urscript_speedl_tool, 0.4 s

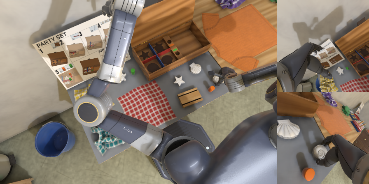R 453 926 389, 0 100 0, 44 0 90, 56, tips 15 11 125, 24 82 126, 6 82 126, -9 40 59, -21 40 54. L -68 528 448, 0 100 0, 47 0 -88, 96, tips 15 12 123, 21 -106 124, 4 -106 125, -13 -107 122, -28 -104 102. Base. Camera 946, -1 95 32, 100 1 0

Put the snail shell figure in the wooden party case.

speedl(in_tool([0.026, -0.003, -0.115, 0.00, 0.00, 0.00]), a=5) # right
rq_move(145) # right
set_thumb([0.000, 0.000, 0.000]) # right
set_index([0.000, 0.000, 0.000]) # right
set_middle([0.000, 0.000, 0.000]) # right
set_ring([0.000, 0.002, -0.001]) # right
set_little([0.000, 0.000, -0.003]) # right
speedl(in_tool([0.000, 0.000, 0.000, 0.00, 0.00, 0.00]), a=5) # left
rq_move(0) # left
set_thumb([0.000, 0.000, 0.000]) # left
set_index([0.000, 0.000, 0.000]) # left
set_middle([0.000, 0.000, 0.000]) # left
set_ring([0.000, 0.000, 0.000]) # left
set_little([0.000, 0.000, 0.000]) # left
set_base([0.000, 0.000, 0.000])
